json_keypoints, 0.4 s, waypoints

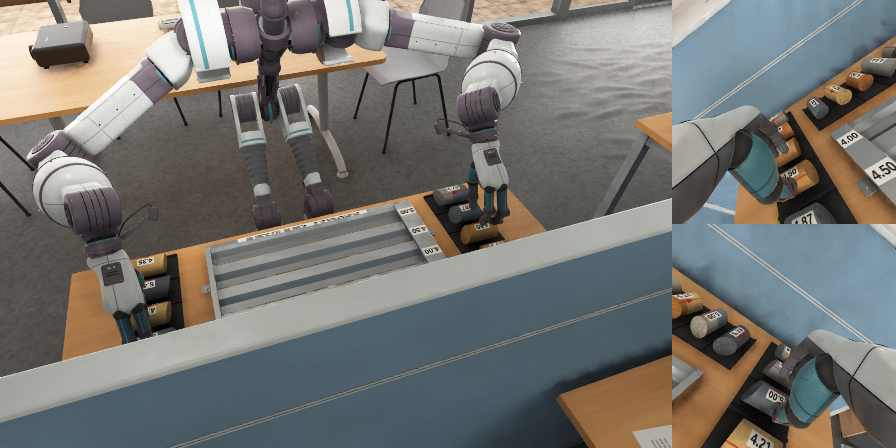R 808 -451 85, 10 0 -99, 99 3 10, 45, tips 22 25 153, 30 89 154, 6 91 154. L 738 355 96, 11 -1 -99, -99 4 -11, 44, tips 22 -25 153, 30 -89 154, 6 -91 154. Base. Camera 1406 -232 873, -67 21 -71, 31 95 -1
{"right": {"points": [795.8, -450.7, 204.3, 775.7, -452.2, 81.5, 840.8, -450.0, 88.3], "thumb": [21.6, 24.5, 153.0], "index": [29.7, 89.4, 154.1], "middle": [6.0, 91.4, 154.0]}, "left": {"points": [725.4, 356.1, 215.0, 706.0, 355.9, 92.2, 770.0, 353.7, 99.0], "thumb": [21.5, -25.4, 152.7], "index": [29.7, -88.9, 154.1], "middle": [6.0, -91.3, 153.9]}, "base": [0.0, 0.0, 0.000]}

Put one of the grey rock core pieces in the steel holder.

{"right": {"points": [796.0, -451.3, 203.6, 774.5, -452.8, 80.7, 842.2, -450.6, 87.7], "thumb": [21.5, 23.3, 153.5], "index": [29.7, 92.2, 153.9], "middle": [5.9, 91.9, 154.5]}, "left": {"points": [725.9, 365.3, 206.6, 704.9, 365.5, 83.5, 773.4, 363.2, 91.1], "thumb": [21.5, -23.4, 153.2], "index": [29.7, -92.2, 153.9], "middle": [6.0, -91.8, 154.4]}, "base": [0.1, 0.1, 0.000]}
